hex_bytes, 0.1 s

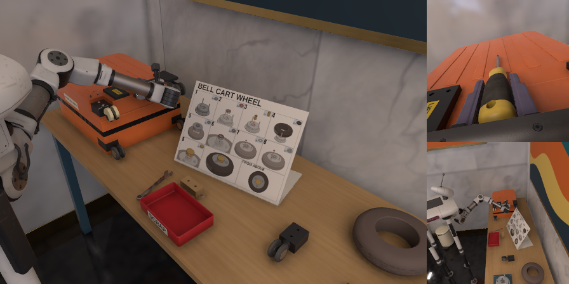R -301 521 1216, -67 8 74, 74 0 67, 34. Base. Camera 745, 0 55 84, 100 0 0

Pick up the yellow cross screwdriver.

7FC800802800800800FEF800800800
